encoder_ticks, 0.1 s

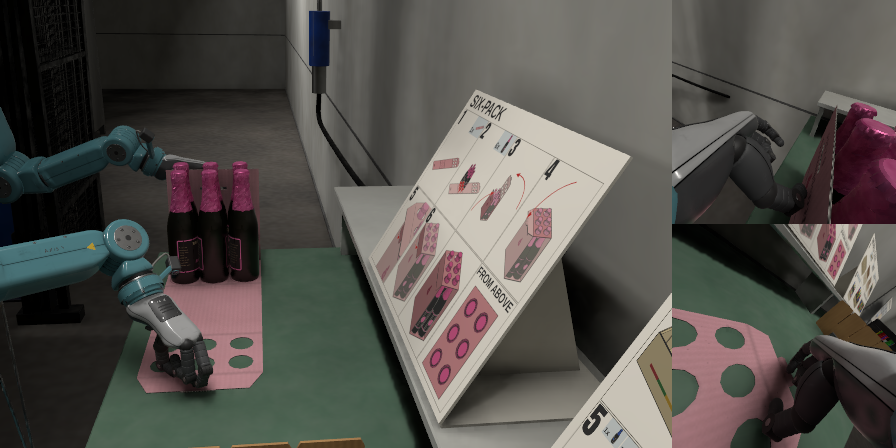R joints 36 30 -48 87 -2 -87 91, 531 -305 2, 7 -7 -100, 63 -77 10, 27, tips 16 16 107, 17 72 106, 6 43 74. L joints 10 15 -10 113 2 -53 81, 554 204 129, 55 -57 -61, -72 -70 0, 42, tips 15 -8 120, 15 -87 121, 6 -43 74. Torso joints 310. Base. Camera 636 -1151 540, 12 94 -33, 99 -13 2
2452,2394,1506,3040,2026,1061,3079,27,16,16,107,17,72,106,6,43,74,2158,2217,1936,3334,2066,1442,2967,42,15,-8,120,15,-87,121,6,-43,74,310,0,0,2048

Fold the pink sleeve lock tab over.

2452,2395,1506,3040,2027,1063,3078,29,16,16,107,16,76,108,6,44,74,2158,2214,1935,3333,2061,1442,2969,44,15,-6,120,16,-87,121,7,-43,75,310,0,0,2048
